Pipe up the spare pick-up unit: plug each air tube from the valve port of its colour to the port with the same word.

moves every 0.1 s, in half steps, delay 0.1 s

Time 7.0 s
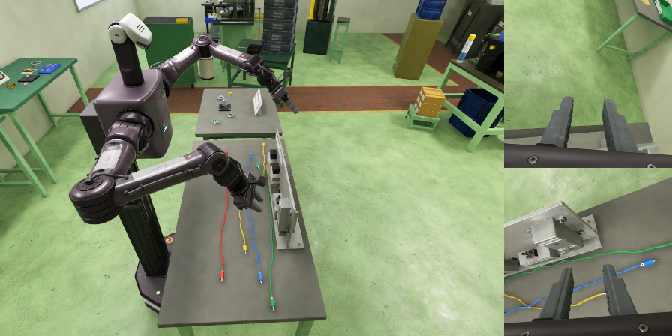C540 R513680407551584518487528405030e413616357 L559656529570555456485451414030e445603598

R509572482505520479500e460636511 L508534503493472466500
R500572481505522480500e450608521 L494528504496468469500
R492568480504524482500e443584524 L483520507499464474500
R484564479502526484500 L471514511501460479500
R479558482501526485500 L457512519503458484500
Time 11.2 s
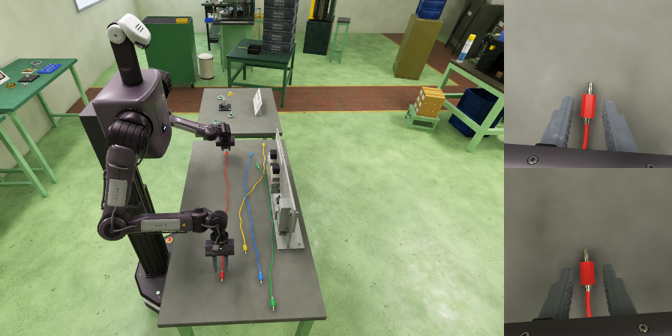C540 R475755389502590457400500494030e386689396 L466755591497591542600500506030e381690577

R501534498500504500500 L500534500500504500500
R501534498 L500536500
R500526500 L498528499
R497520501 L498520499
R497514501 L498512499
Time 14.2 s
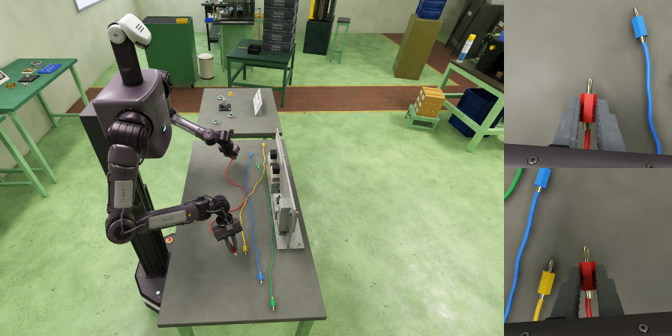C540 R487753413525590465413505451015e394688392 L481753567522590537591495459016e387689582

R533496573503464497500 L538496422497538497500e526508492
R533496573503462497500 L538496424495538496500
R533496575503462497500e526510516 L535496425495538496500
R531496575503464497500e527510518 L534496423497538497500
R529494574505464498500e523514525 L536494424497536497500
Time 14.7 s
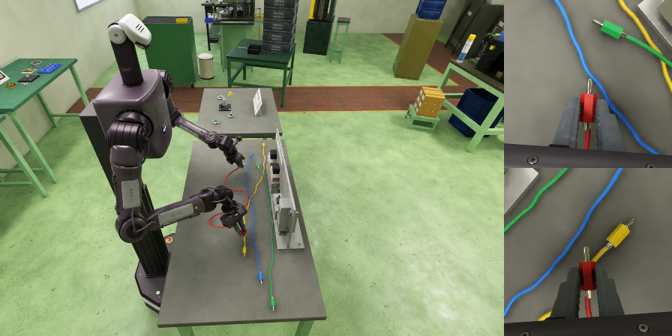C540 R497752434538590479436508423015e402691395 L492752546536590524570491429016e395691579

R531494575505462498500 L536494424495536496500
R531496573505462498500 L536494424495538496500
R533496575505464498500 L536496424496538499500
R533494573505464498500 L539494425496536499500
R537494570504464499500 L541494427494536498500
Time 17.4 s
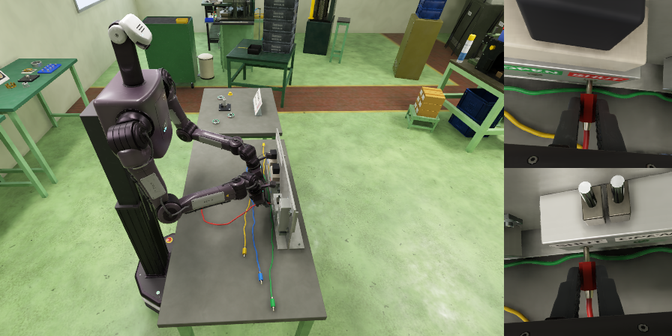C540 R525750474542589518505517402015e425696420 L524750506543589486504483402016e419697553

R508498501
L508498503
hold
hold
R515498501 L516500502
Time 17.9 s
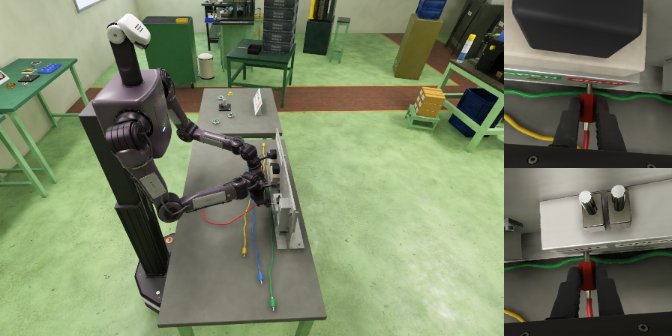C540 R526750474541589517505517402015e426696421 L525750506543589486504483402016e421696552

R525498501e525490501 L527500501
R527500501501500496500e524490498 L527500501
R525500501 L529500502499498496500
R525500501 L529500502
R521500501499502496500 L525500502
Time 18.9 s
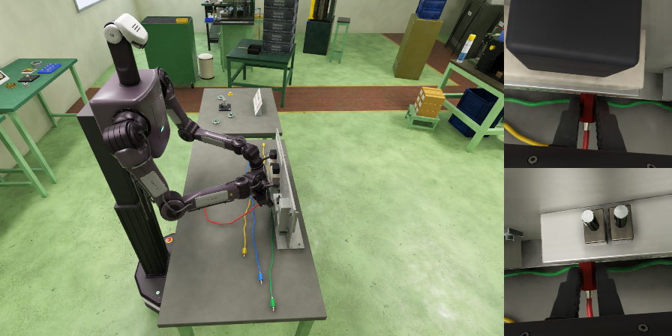C540 R529751474542589517505517402015e430694421 L528750506543589486504483401016e424695551

R496498501500500500500 L496498501
hold
hold
R498498499501500498515 L497498501500500500515
hold
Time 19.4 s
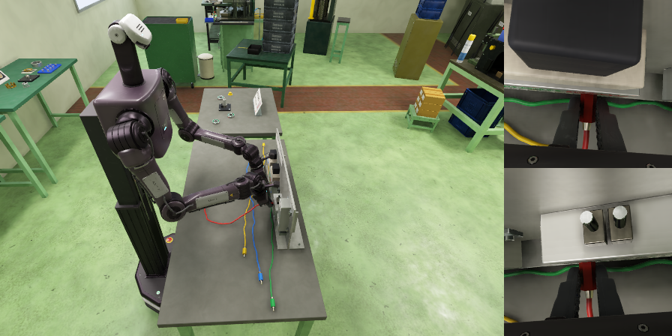C540 R529751474541589518505517402015e429695421 L528750506543589486504483402016e423696552

hold
hold
hold
hold
hold
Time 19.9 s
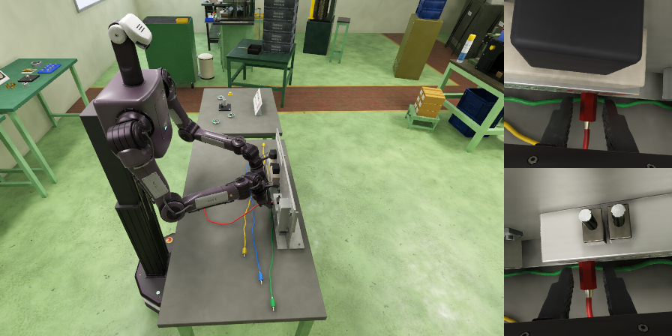C540 R529750474542589518505517402030e428695420 L527750506543589486504483402031e422696552

hold
R493494502 L494492500
R485488499500502500500 L485486501500498500500e495502509
R477480492500504500500 L473478510500492500500
R472474484498508499500 L469472521500488500500
R472472465498514499500 L470472538502480501500
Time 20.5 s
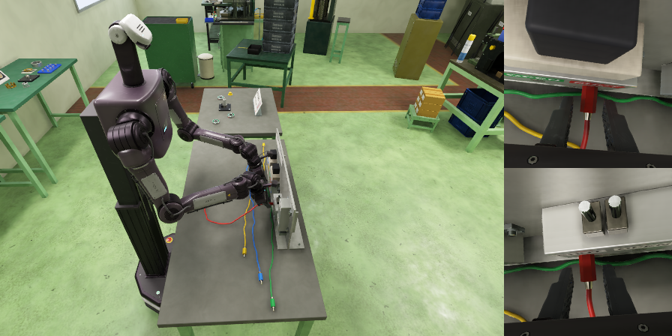C540 R526748473542589517503518402030e426696419 L525748507543589487507483402031e420697553

R475476446497518501500 L474478555502474501500
R481484434497522501500 L482488564502470501500
R490490426497526501500 L487494567504464501500
R496496422497528501500 L492498569504462501500
R500500423496530501500 L493502568504462501500
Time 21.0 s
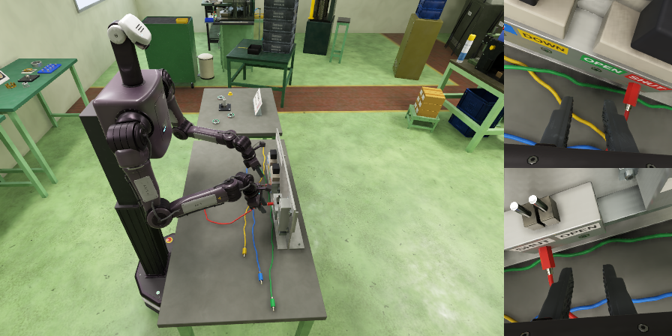C540 R521743458544590507485515402030e417697414 L518743522544590501532485407031e412697560

R500504423496530501500 L496502566504462501500
R502504424497530501500 L496502566504464501500
R502504424497530501500 L496504566504464501500
R502506424496530501500 L497506567504462501500
R503506425495530502500 L497506567502462501500
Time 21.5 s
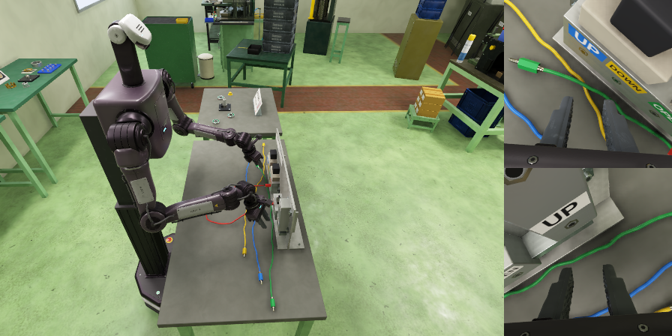C540 R522744436543590492457512411030e414696409 L517744541539590519564488424031e412696566

R503504425497530503500 L497504569501462503500
R501504426497530501500 L496504566503462503500
R502506424497528501500e512490483 L494506564503464503500
R502504424497528501500 L494506564501464503500
R502504424497530503500 L496504566501462503500
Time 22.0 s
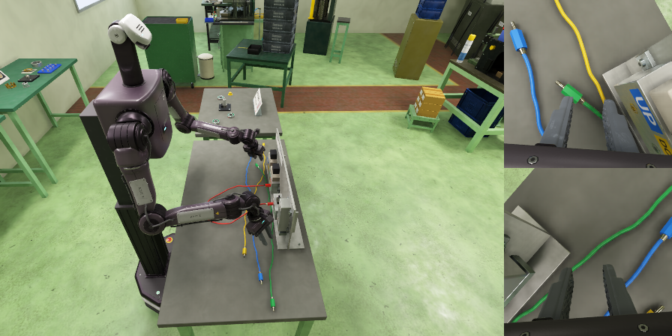C540 R523746415537590478433509426030e415695405 L516746559527590533587492451031e415694569

R500506428497530503500 L496504566501462503500
R501504426497530501500 L496504564501462503500
R501504426497530501500 L494506564501464503500
R498506427499530504500 L494506564501464503500
R498504427499530504500 L492506563501462504500
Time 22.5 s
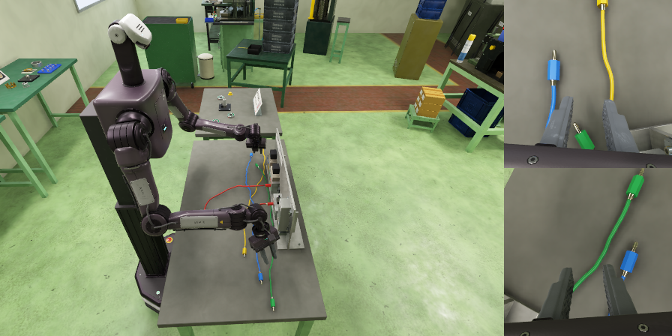C540 R525748394526590466415506448030e420693403 L516748577511591541599494486031e420692569

R500506428497528503500 L493506561501462504500
R500506428497528501500 L493508561501462503500
R500508430499530502500 L495508562501464503500
R499510432499528504500 L494510559499466502500
R499512436499526504500 L493512555499466502500
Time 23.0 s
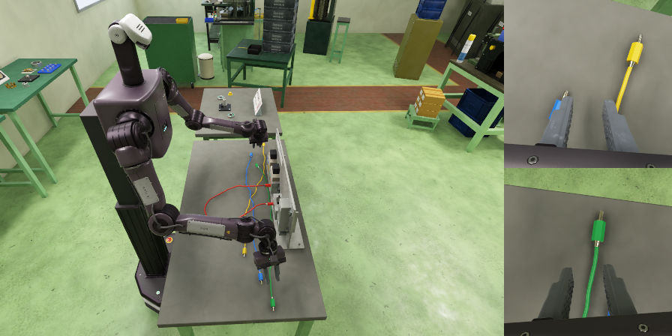C540 R525750374513591460403502475030e428689401 L514750595492591542597498522031e429689569

R498514451499520502500 L495514545499472502500
R498514465500514500500 L497516533499480502500
R497514480500510500500 L495514520499486502500
R496512492500506500500 L497510509500492500500
L497506503
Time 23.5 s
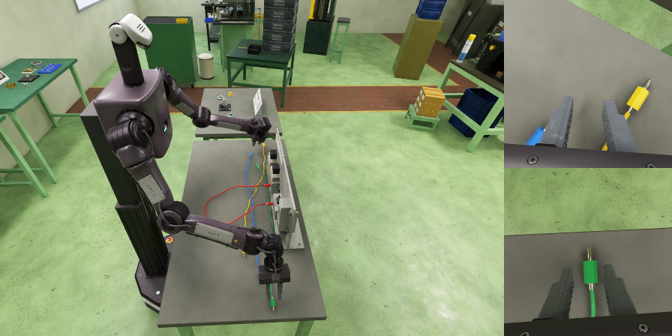C540 R526755361503591458400500492030e436685401 L513755606480591538589500545031e438684568

R497500501
hold
hold
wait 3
R497496503
hold
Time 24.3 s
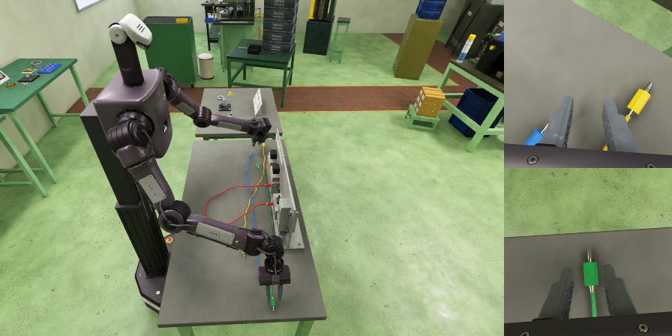C540 R526756361503591458400500493030e437685401 L513756606480591537589500546031e438684568

hold
hold
R496516501
R494530500
R494532500
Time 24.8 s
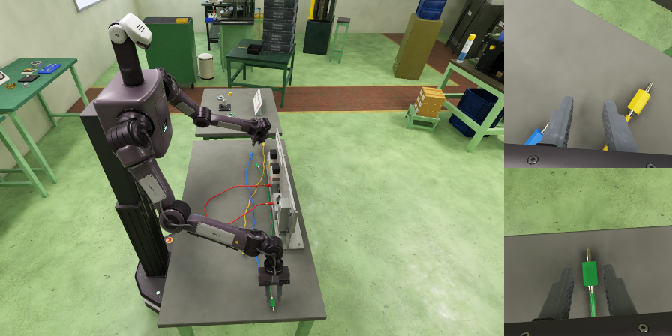C540 R525758361503591458400500493030e437685401 L513756606480591537589500546031e438684568

R496524501498502499500
R497518501
R497512501500500500500
R497504501
hold
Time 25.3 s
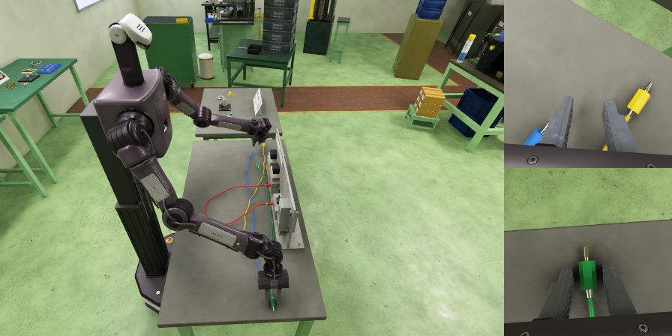C540 R525764361502591458400500494030e440684403 L513756606480591537589500546031e438684568

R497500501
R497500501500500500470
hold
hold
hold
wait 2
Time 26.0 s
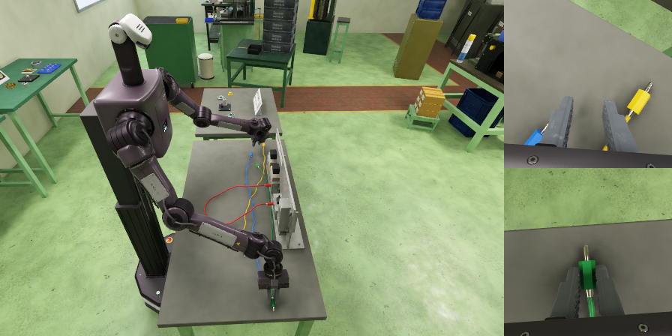C540 R525764361502591458400500494015e440684403 L513756606480591537589500546031e438684568

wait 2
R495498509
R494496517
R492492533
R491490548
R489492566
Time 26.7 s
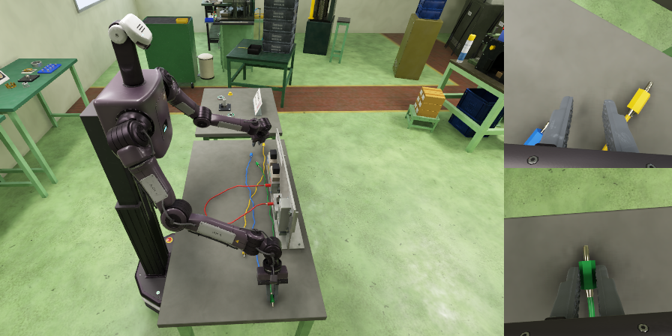C540 R524763366502591458400500494016e438686403 L513756606480591538589500546031e438684568

R487492578
R485494584e483512511
R484496586
R484496586
R486496582
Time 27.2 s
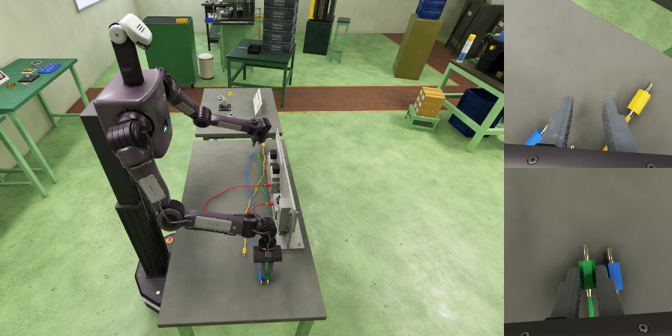C540 R521762389503590458400500494015e431690407 L513756606480591537589500546031e438684568

R487498567
R489498554
R494498536
R495498521
hold
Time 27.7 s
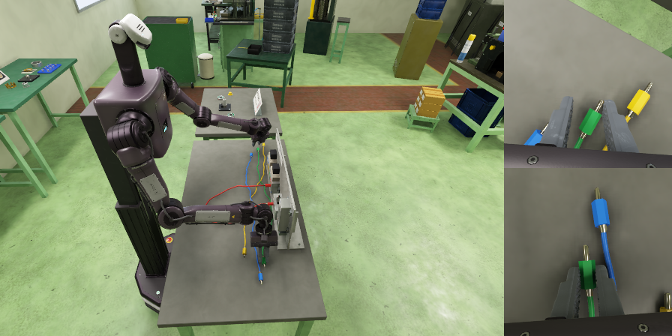C540 R518762404502590457400500494015e430692410 L513756606480591537589500546031e438684568

hold
hold
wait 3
R497500497
hold
hold
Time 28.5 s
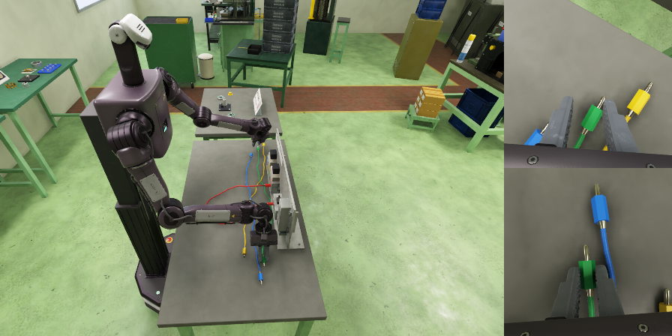C540 R518762404502591458400500494015e430692410 L513756606480591537589500546031e438684568

hold
L501500498500512500500
L504502495500524500500
L504502495500528500500
L504502495500530500500
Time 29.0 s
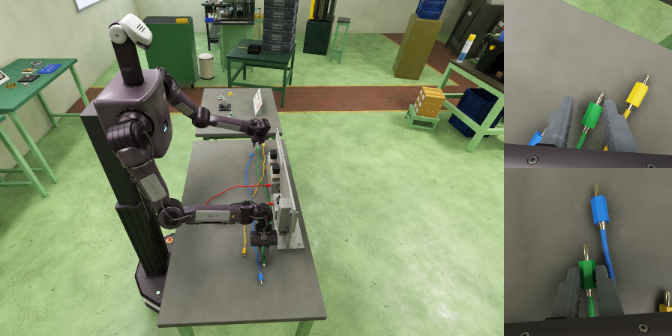C540 R518762404502591458400500494015e430692410 L514756606485591539594500535031e437685568

L504504495500530500500
L506504496501530498500
L506502496501530498500
L504506495500526500500
L501518496500516500500
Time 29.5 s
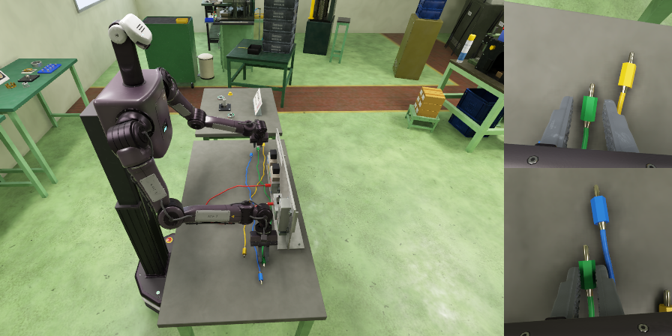C540 R518762404502591458400500494015e430692410 L516758605497590542600500507031e430688569

L498530499e511496500
L498528499
L498518499
L497508497
R498498499
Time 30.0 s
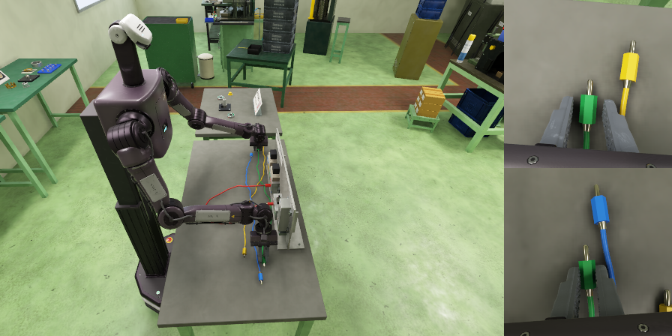C540 R518762404502591458400500494015e430692410 L517764604499590543600500503030e431688569

hold
L496502499500500500470
hold
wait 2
L498502499
hold
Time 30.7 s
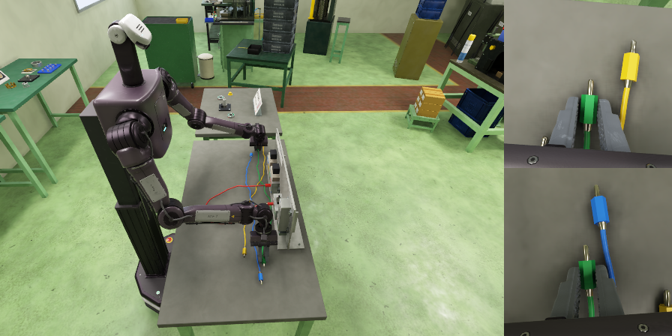C540 R518762404502591458400500494015e430692410 L516764604499590543600500503016e431688569

hold
hold
R497492501500498500500 L498494499498502499500
R499484502500494500500 L499486497498504499500
R498478506500490500500 L497474490500510500500
R494474511500486500500 L495466477500516500500
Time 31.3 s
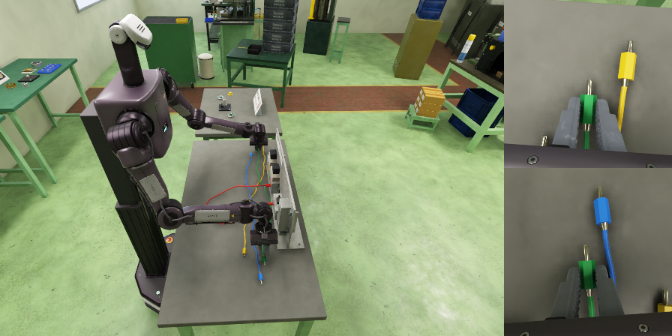C540 R519760405504591458400500491015e429692409 L517762604500591542600500500016e430688570

R495472521500478500500 L494466462500522500500
R495472532500472500500 L493470447500528500500
R497478539500468500500 L495478437500532500500
R498484542500464500500 L496484433500534500500
R497490544500464500500 L495488430500536500500
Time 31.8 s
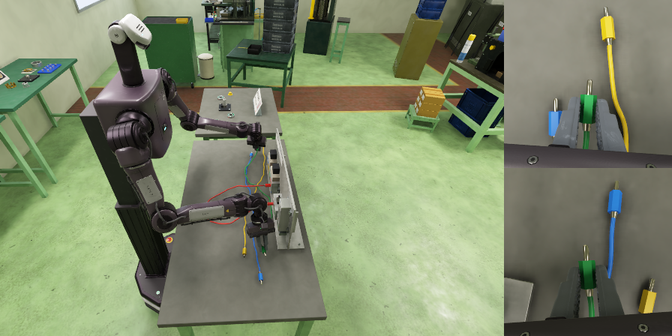C540 R518753413514590460406500466015e425693406 L516755590511591541597500474016e421691571

R495492545502464501500 L493490430500536500500
R494492547502464501500 L493492430500536500500
R494494547501464498500 L494494428500538500500
R497496545501464498500 L494496428500536500500
R497496545500462500500 L493494430500536500500
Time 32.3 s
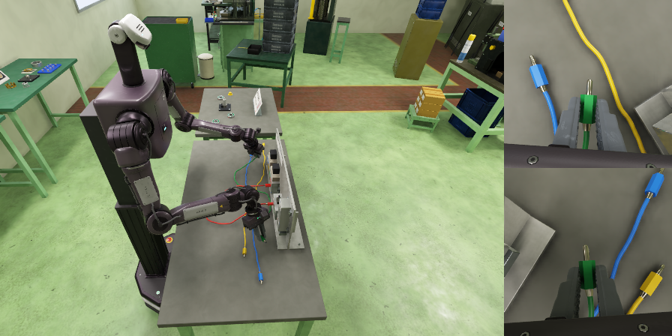C540 R517751426528590468424500435015e420693405 L515753571525590535581500442016e414693571

R495496549500462500500 L493496430500536500500
R495498549500464500500 L494496428498536499500
R496498547500464500500e501498498 L492494427498536499500
R496498547502464501500 L492496427500538500500
R498496548502464501500 L494496428500538500500e507500498
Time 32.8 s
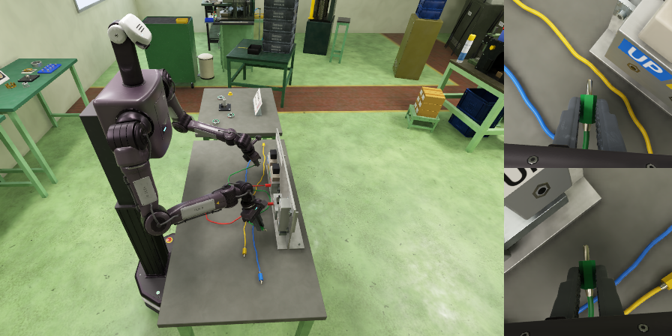C540 R516751439537590479452499413015e418693404 L514752550535590524556500417016e410694570

R499498551501464498500 L496494427500536500500
R501498551501462498500 L498494427500536500500
R502496547500464500500 L500496428498536499500
R507496547500466500500 L504496429498534499500
R512498543500470500500 L508496435500530500500
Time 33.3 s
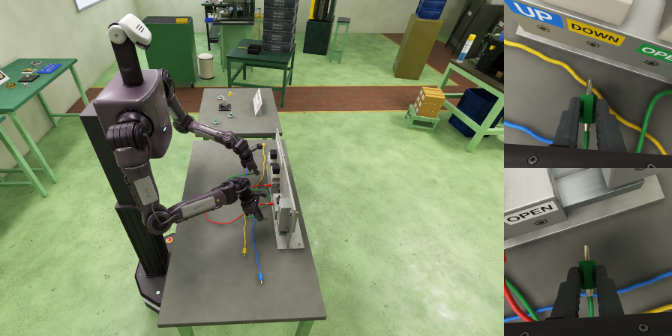C540 R516751453542590493485500401015e419694405 L514751530542590510524500403016e412694569

R518498532502476501500 L517496451500524500500
R520498522502482501500 L523496466498518499500
R518498510500488500500 L521498482500512500500
R511498504500494500500 L515498493500506500500
L504498499
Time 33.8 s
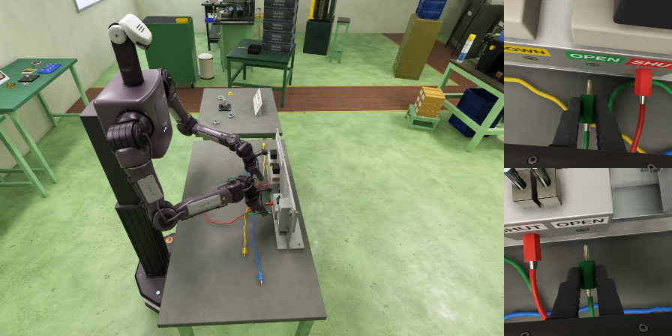C540 R522751460542591501503500400015e423694409 L520751520543590502505500400016e418695564

R500498500
L497498501
L499498502500500500500
hold
hold
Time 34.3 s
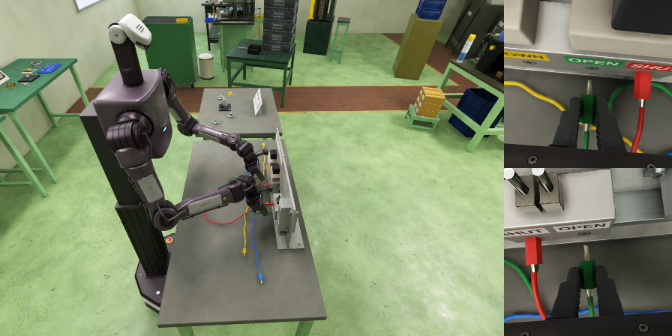C540 R522751460542591502504500400015e424694410 L520750520542591502505500400016e419695563

R504500499 L504498499
R511500500500498500500 L511498500
R513498500 L515498501
R513498500 L515500501
R515498501 L513500500
